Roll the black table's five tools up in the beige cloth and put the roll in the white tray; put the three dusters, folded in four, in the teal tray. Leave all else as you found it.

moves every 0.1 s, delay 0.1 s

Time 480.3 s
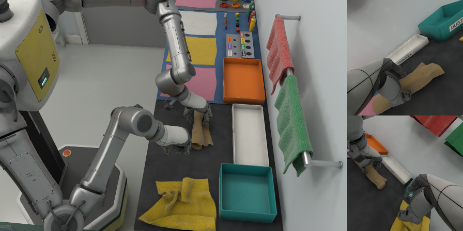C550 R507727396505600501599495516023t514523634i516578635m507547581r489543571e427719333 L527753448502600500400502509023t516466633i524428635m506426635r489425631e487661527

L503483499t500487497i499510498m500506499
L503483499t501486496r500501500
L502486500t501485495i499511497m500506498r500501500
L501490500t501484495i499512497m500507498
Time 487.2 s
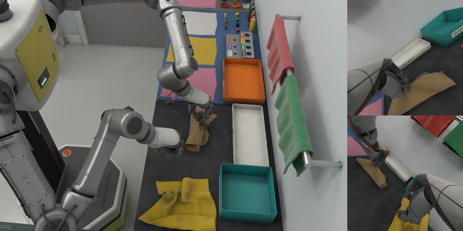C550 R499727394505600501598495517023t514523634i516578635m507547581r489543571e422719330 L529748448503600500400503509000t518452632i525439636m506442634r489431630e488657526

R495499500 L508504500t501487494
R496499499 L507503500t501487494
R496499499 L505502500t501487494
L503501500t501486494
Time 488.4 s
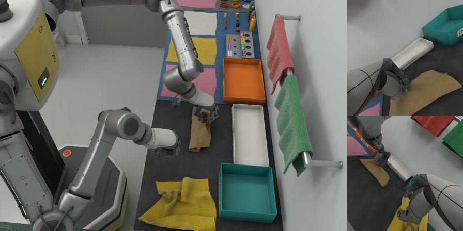C550 R498727394505600501598495517023t514523634i516578635m507547581r489543571e420720329 L534750447503600500400503509000t518452632i525439636m506443634r489431630e488659525

Lt501486494
Lt501486494
Lt501486494
Lt500490495i498511495m501502499r500501500
Lt499500499i499504497m501498500r500502501
Lt498509502i500498499m501494501r500503501
Lt498511503i500496500m500493502
Lt498512503i500495501
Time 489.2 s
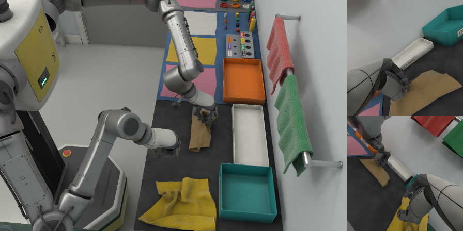C550 R498727394505600501598495517023t514523634i516578635m507547581r489543571e420720329 L534750447503600500400503509001t518456633i525439634m507439634r489433631e488659525

L500499501t499506501i500497501
Lt500502500
L501499500t500499500
L502499500t500499500
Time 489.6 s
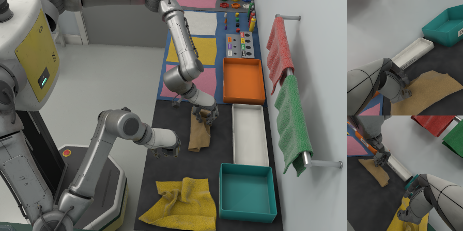C550 R498727394505600501598495517023t514523634i516578635m507547581r489543571e420720329 L534750448503600500400503509013t516464634i525435636m506435636r489434631e488659525

L502498500
L502496501t499503500i500497500m500496500r500497500
L501495501t499507500i500493500m500493500r500493500
L501494501t499507500m500493500r500493500
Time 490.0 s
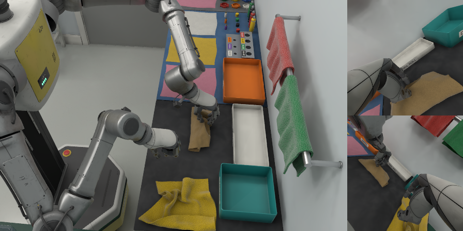C550 R498727394505600501598495517023t514523634i516578635m507547581r489543571e420720329 L535749447503600500400503509015t516465635i525434636m506433636r489433631e488658525

L501494501t500499500i500501500m500501500r500501500
L501493503t500500499i500501500m500500499r500501500
L500492505t500503500i500497500m500497500r500497500
L499491506t499508500i500491500m500492500r500492500
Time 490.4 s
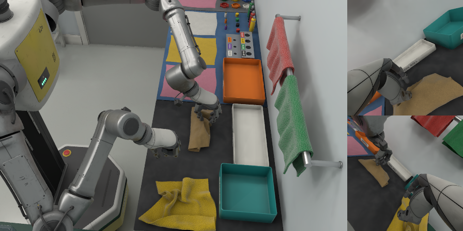C550 R498727394505600501598495517023t514523634i516578635m507547581r489543571e420720329 L536747448503600500400503509021t516468634i525431636m506431636r489430631e488657525

L498490507t498511500i500489500m500490500r500489500
L497490508t498510500i500490500m500490500r500490500
L497491509t500499500i500501500m500499500r499500500
L496494513500501500500t500499500i500502500m500501500r500502500
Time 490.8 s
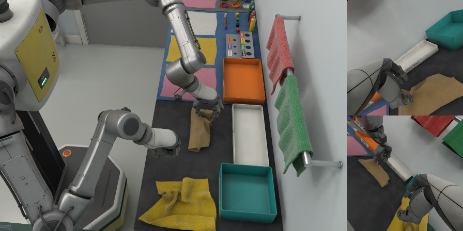C550 R498727394505600501598495517023t514523634i516578635m507547581r489543571e420720329 L536743451503600500400503509045t514480634i525419636m507419635r489418631e487653529

L494496517500502500500t500501500i500499500m500499500r500499500
L492498520500503501500t499507500i500493500m500493500r500493500
L491499522500503501500t498510500i500490500m500490500r500490500
L491499523500504501500t498511500i500489500m500489500r500489500
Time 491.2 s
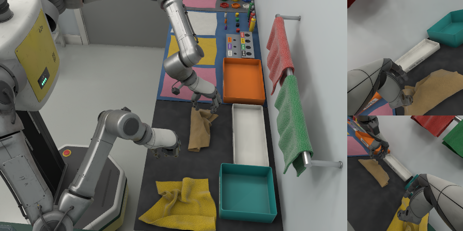C550 R498727394505600501598495517023t514523634i516578635m507547581r489543571e420720329 L533742458503600500401503512048t513481634i525417636m507416636r489416631e485651538

L491499522500504501500t498512500i500489500m500489500r500489500
L492499520500503501500t498510500i500490500m500490500r500490500
L493499519500503501500
L494499514t500503499
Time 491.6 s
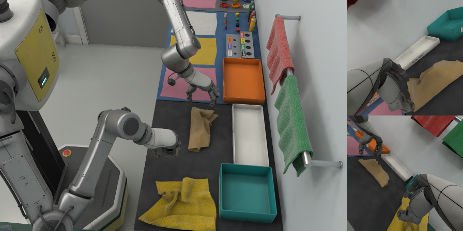C550 R498727394505600501598495517023t514523634i516578635m507547581r489543571e420720329 L530742467502600500402502518075t511495635i525403636m507403636r489403631e481649546

L496500509500501500500
L498500504
hold
hold
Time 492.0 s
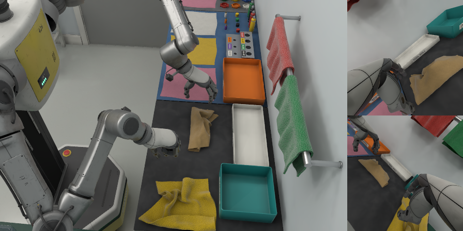C550 R498727394505600501598495517023t514523634i516578635m507547581r489543571e420720329 L529742470502600500402502519078t511496634i525402636m507401635r489401631e480649548

hold
Lt500501501i500498500m500502499
Lt499505501i497494500m499518494r500512499
Lt498509500i494490499m499539478r499536487
Lt498511499i493490499m500547455r500552461
Lt499509499i495492499m501532453r501541446
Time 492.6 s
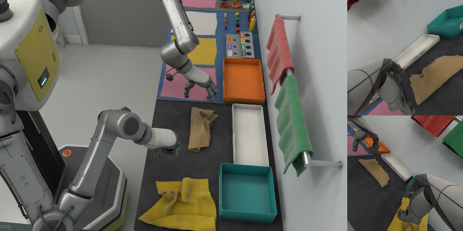C550 R498727394505600501598495517023t514523634i516578635m507547581r489543571e420720329 L529742470502600500402502519077t510501634i522396636m506421628r488416629e480649548

Lm501512473
Li499499500m501503492
Lm500500496r500501493
Rt500499500i500501500 Lt500498500i499501500r500500496
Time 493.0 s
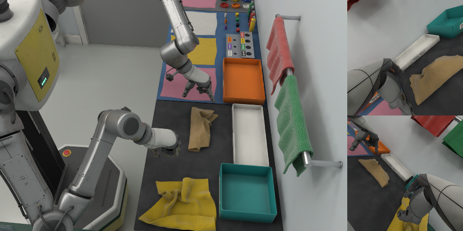C550 R498727394505600501598495517023t514523634i516578635m507547581r489543571e420720329 L529742470502600500402502519073t509510633i517389635m507453585r489457575e480649548

R500500502500501500500t499496500i500505500 Lt501494501i499505501
R502501505t499492500i500508500 Lt501493501i499508501
R508505511500503500500t499492500i500508500 L499500500t501494500
R515508518499504500500 Lt500496501i500504501m500500499r500500499
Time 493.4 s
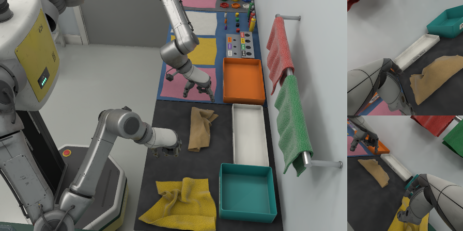C550 R498727395505600501599495516032t513518634i516584635m507547581r489543571e422721332 L529742470502600500402502519063t510504634i516395636m507453581r489457572e480649548

R520511525499506501500 L499501500t500501500i500499500
R522513528500507501500 L500501500500499500500t500499500i501500500
R523514529500507501500 L500501500t500493500i500506500m500500499r500499499
R523513530500507500500 L499501499t500487501i500512501m500500496r500500497
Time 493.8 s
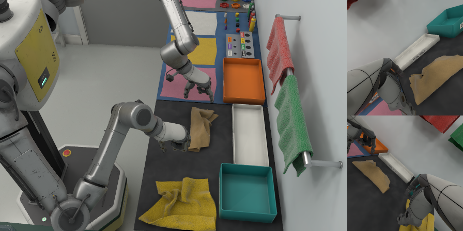C550 R507733406503600500600497507037t513514634i516588635m507547581r489543571e432724344 L530743470502600500402502518061t510502634i516397636m507453580r489457571e480650548

R523513528500506500500 L499501499t500502500i500498500m500501500r500500499
R521514526500506500500 L499501499t499503499i500496499m500500502r500500501
R517513521500505500500t500499500i500501500 L499502499500499500500t500502499i500498499m500500503
R512513515 L499504499t500499499i500501499
